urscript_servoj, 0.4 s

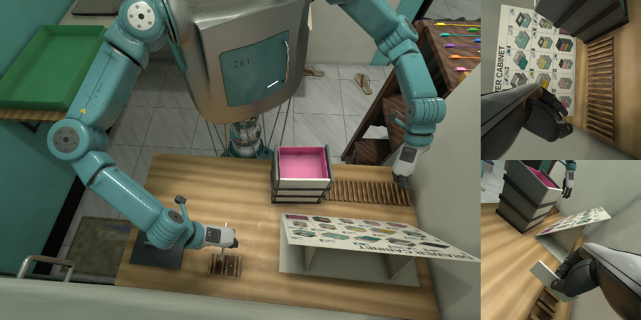R joints 53 56 -73 86 97 -43 -47, 465 -268 132, -1 1 -100, 48 88 0, 0, tips 15 38 124, 20 52 125, 4 52 125. L joints 35 46 -41 93 47 -58 -41, 525 316 152, 30 41 -86, -48 84 24, 17, tips 15 -31 125, 21 -62 126, 4 -62 125. Torso joints 420. Base. Camera 631 -242 878, -46 15 -88, 40 91 -6
servoj([0.9221, 0.9799, -1.2719, 1.5043, 1.6967, -0.7465, -0.8263]) # right
rq_move(255) # right
set_thumb([0.015, 0.038, 0.124]) # right
set_index([0.020, 0.052, 0.125]) # right
set_middle([0.004, 0.052, 0.125]) # right
servoj([0.6088, 0.8053, -0.7167, 1.6193, 0.8168, -1.0141, -0.7170]) # left
rq_move(211) # left
set_thumb([0.015, -0.031, 0.125]) # left
set_index([0.021, -0.062, 0.126]) # left
set_middle([0.004, -0.062, 0.125]) # left
set_torso([0.420])
set_base([0.000, 0.000, 0.0000])

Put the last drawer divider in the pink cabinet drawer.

servoj([1.0114, 0.9863, -1.3073, 1.8337, 1.4384, -0.8061, -0.3587]) # right
set_thumb([0.017, 0.053, 0.119]) # right
set_index([0.020, 0.044, 0.121]) # right
set_middle([0.005, 0.048, 0.122]) # right
rq_move(210) # left
set_thumb([0.016, -0.031, 0.125]) # left
set_index([0.021, -0.062, 0.125]) # left
set_middle([0.004, -0.063, 0.125]) # left
set_base([0.000, 0.000, 0.0001])
